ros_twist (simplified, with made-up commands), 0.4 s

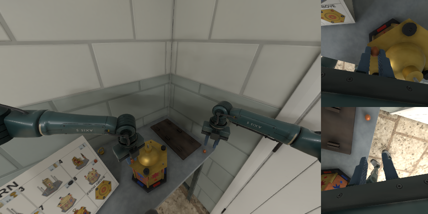R 479 -283 162, 0 0 -100, -48 -88 0, 31. L 417 99 169, 8 6 -100, 63 -78 0, 17. Base. Camera 119 -6 620, 85 -6 -53, -7 -100 0

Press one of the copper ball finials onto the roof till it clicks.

right_twist: {linear: {x: 0.000, y: 0.000, z: 0.000}, angular: {x: 0.00, y: 0.00, z: 0.00}}
right_gripper: {position: 0.031}
left_twist: {linear: {x: 0.000, y: 0.001, z: -0.022}, angular: {x: 0.00, y: 0.00, z: -0.02}}
left_gripper: {position: 0.009}
cmd_vel: {linear: {x: 0.000, y: 0.000}, angular: {z: 0.000}}
